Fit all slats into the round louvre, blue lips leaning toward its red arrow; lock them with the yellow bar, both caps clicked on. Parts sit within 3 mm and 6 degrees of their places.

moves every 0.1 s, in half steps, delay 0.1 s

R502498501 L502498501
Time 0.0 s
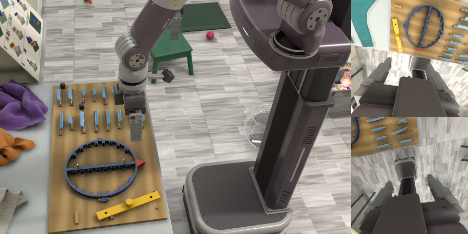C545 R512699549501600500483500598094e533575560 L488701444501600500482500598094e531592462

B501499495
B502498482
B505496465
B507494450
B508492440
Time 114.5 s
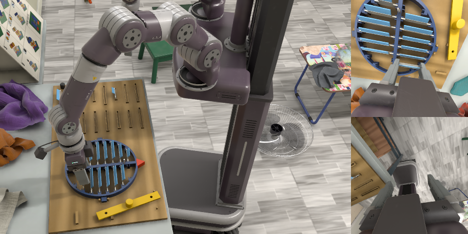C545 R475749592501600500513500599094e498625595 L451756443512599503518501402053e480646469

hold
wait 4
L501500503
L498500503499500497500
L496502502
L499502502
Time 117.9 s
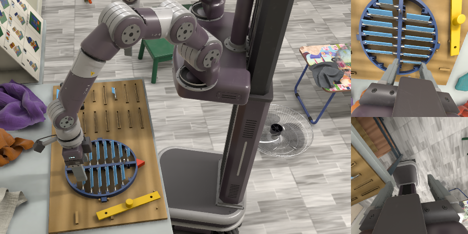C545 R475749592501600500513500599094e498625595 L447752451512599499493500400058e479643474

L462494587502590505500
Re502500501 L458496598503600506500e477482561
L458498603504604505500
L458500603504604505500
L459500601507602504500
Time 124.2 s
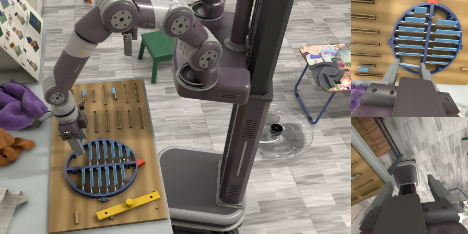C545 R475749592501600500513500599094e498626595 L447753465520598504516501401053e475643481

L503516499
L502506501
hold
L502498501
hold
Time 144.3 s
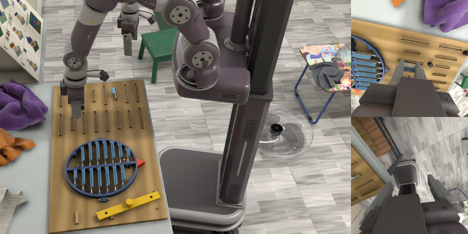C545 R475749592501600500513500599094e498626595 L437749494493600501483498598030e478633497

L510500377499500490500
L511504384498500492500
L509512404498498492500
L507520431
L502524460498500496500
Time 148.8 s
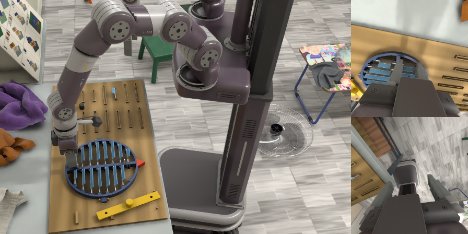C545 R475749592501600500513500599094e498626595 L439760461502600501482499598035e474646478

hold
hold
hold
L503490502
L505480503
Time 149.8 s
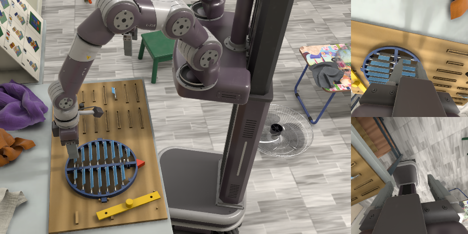C545 R475749592501600500513500599094e498626595 L442753469503600501481499598035e477639483

L532494610
L535498621500500496500
L537498622503500495500
L536498624503500495500
L536498624503500495500
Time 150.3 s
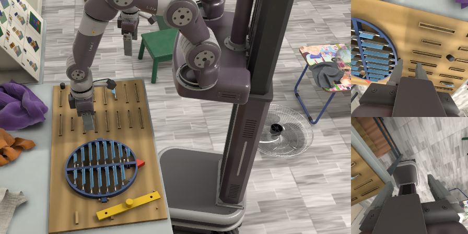C545 R475749592501600500513500599094e498626595 L451752502507600501482501598035e478633502

L537500625503502495500
L537498625503500495500
L535498621503500495500
L533500616
L527506594504500498500
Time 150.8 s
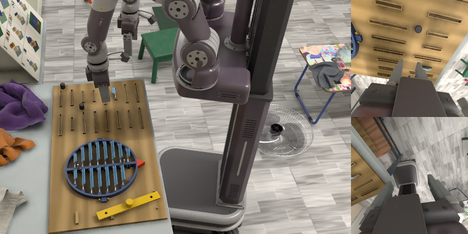C545 R475749592501600500513500599094e498626595 L459753531511599501482501598035e481632523

L521510569504500498500
L511514541504500498500
L506516517
L502510505
L502504501
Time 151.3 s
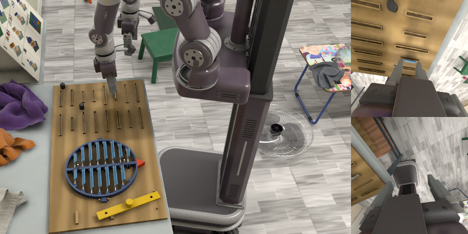C545 R475749592501600500513500599094e498626595 L462756541512599502482500598035e481635529

hold
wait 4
L501500498
hold
hold
hold
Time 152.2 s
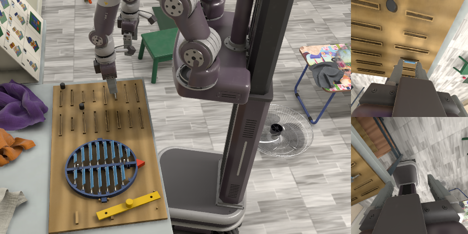C545 R475749592501600500513500599094e498626595 L462756541512599502482500598035e481635529

L500502500500500491503
L498508499502500485500
L498516499502500488500
L500520500501500494500
L503518499
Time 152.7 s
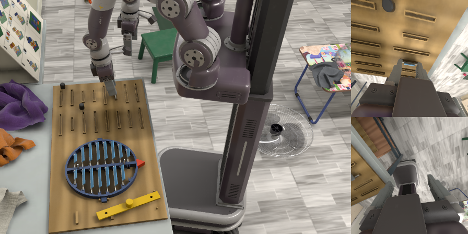C545 R475749592501600500513500599094e498626595 L462760541521598503482500598038e476640529

L503512499
hold
hold
hold
L500500500500500500487
hold
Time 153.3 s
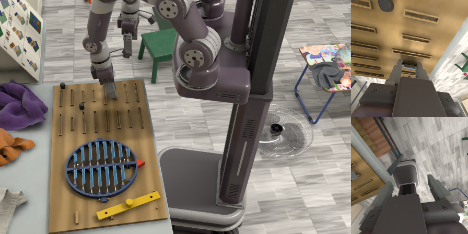C545 R475749592501600500513500599094e498626595 L462761541521598503482500598034e475641529

L503498499500500500492
hold
hold
hold
L502484501
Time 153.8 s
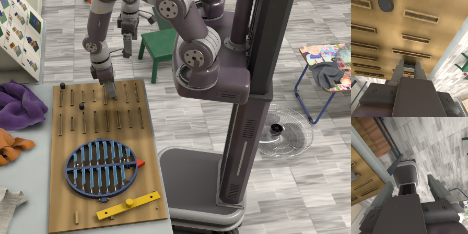C545 R475749592501600500513500599094e498626595 L462761540521598503482500598030e475641529

L501468498500498500500
L503454490500490500500
L507448479500478500500
L514456455499452502500
L520472428497424505500
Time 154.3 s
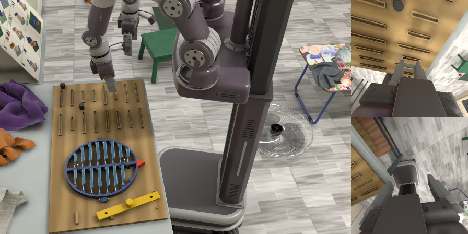C545 R475749592501600500513500599094e498626595 L463751535519598507463500593030e481632523

L525486408495404504500
L527496396494394503500
L529500392494390503500
L529500392492390502500
L530500391488390500500
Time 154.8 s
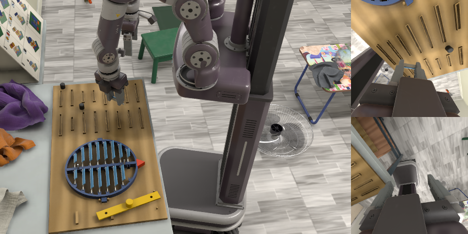C545 R475749592501600500513500599094e498626595 L469749508503599515402500521030e489626502

L532500392489388499500
L533502390490388497500
L533502390490390497500
L534502391491390495500
L534502391492390493500
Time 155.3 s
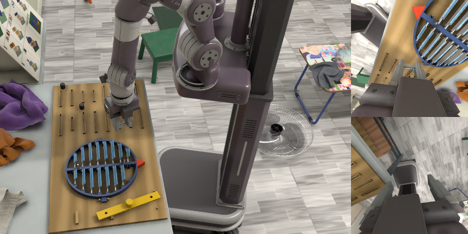C545 R475749592501600500513500599094e498626595 L477749478494600507433501426030e495624484

L532504394495392493500e506504430
L531506400497398494500e516512440
L528514419497416494500
L522522441496438495500
L513526466497464498500
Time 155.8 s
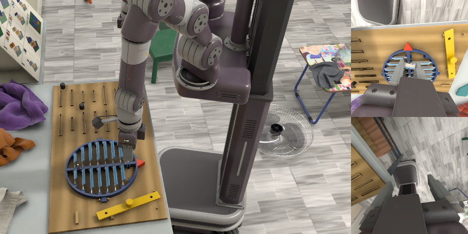C545 R475749592501600500513500599094e498625595 L483751456498600502506502400030e497627468

L506526485498484499500
L504518498
L500508500
hold
hold
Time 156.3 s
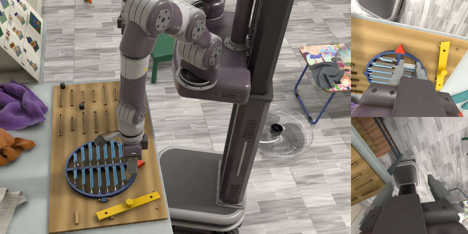C545 R475749592501600500513500599094e498625595 L484756452499600500517501402030e496631465

hold
hold
hold
L502498504
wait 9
L502498501
L503500499499498497500
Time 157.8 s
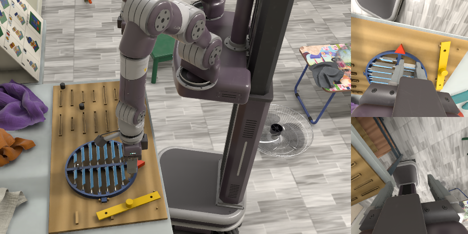C545 R475749592501600500513500599094e498625595 L484756453499600500517501402030e496631465

L501502498
L500504500
L501506503
L502506504
L502506504
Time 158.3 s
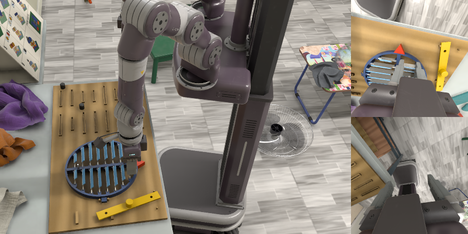C545 R475749592501600500513500599094e498625595 L484757452500600500518500402030e494632464

L502508504
L503508502
L503508502
L503506502
hold
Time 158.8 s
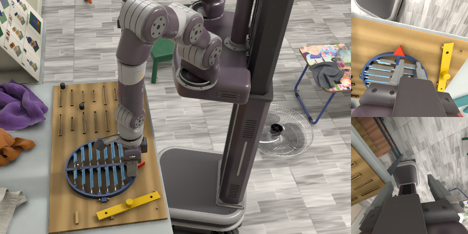C545 R475749592501600500513500599094e498625595 L484760452500600500518500402030e493634462

hold
hold
L503498502500500500510
L503498502500500500505
hold
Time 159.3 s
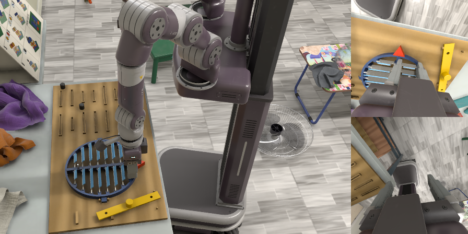C545 R475749592501600500513500599094e498625595 L485760452500600500518500402040e493634462

hold
hold
hold
hold
L502488501
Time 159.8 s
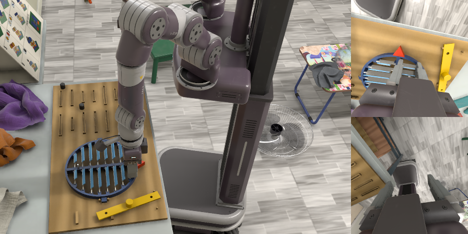C545 R475749592501600500513500599094e498625595 L485760452500600500518500402035e493635462

L502476501
L503464502
L502460497500506500500
L502468480500526500500
L504480461498550499500
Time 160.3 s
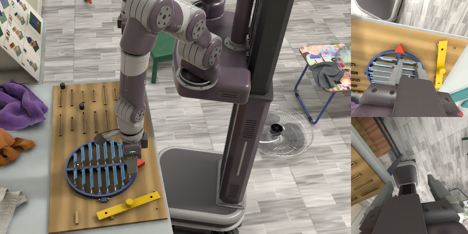C545 R475749592501600500513500599094e498625595 L485752449500600500504500400035e497628466

L503490437497576501500
L503496421496598502500
L504498415495608502500
L505500418494604503500
L505506434496586502500
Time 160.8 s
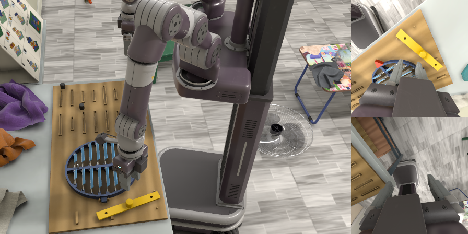C545 R475749592501600500513500599094e498625595 L485752428496600499425496434035e503632458

L503512454499564502500
L503514474499538502500
L503514490497516501500
L501510498
hold
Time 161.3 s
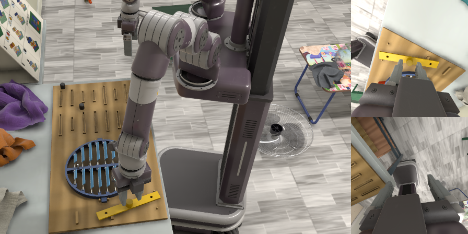C545 R475749592501600500513500599094e498625595 L485755423495600499411495455035e503637453

L502500501
hold
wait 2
L500512504502500501500
L497526505503500502500
L497528505503500502500
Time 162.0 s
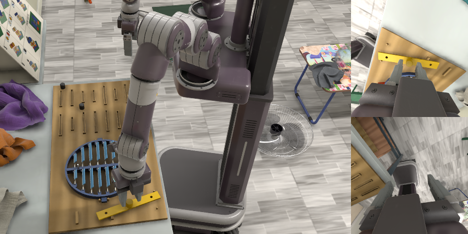C545 R475749592501600500513500599094e498625595 L485758423495600500411495454035e503639451

L501520503
L503510502
hold
hold
L501498503500500500479
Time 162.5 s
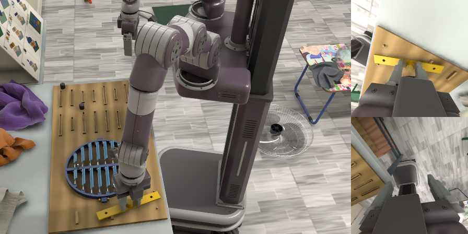C545 R475749592501600500513500599094e498625595 L485762423494600501411495454035e502642449

hold
hold
hold
hold
hold
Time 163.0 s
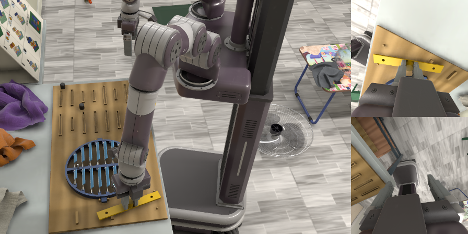C545 R475749592501600500513500599094e498625595 L485762424494600501411495454020e502642449

L502498501500500500490
hold
L502492501
L502480501
L500466504
L493452512500504500500
L480446530500508500500
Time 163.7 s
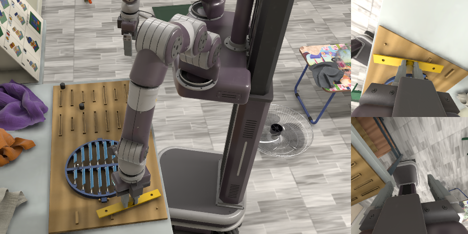C545 R475749592501600500513500599094e498625595 L484757424494600501411495455020e503637453

L458458561499516497500
L438474589498524495500
L426488605498526495500
L426498605500526496500
L439506587502522497500
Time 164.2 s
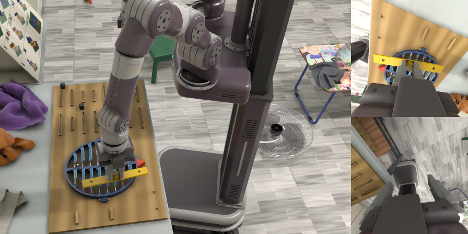C545 R475749592501600500513500599094e498625595 L470749445498600499404498472020e491630469

L457510563501516498500
L479512537502510501500
L494512515
L500508504
hold
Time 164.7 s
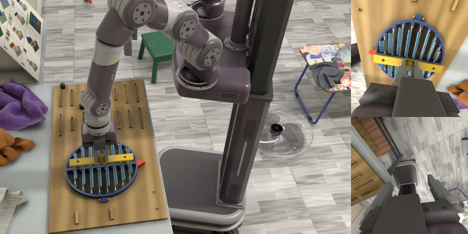C545 R475749592501600500513500599094e498625595 L462752456500600501402500482020e485632473

hold
L502498501
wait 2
L501500503
L500504504501500498500
L498506503
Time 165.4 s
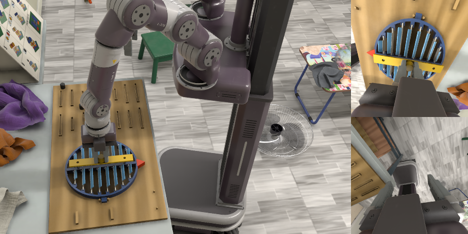C545 R475749592501600500513500599094e498625595 L461754456501600501402501482020e485633473

L499508502502500501500
L501510503
L503508502
L503508502
L503508502
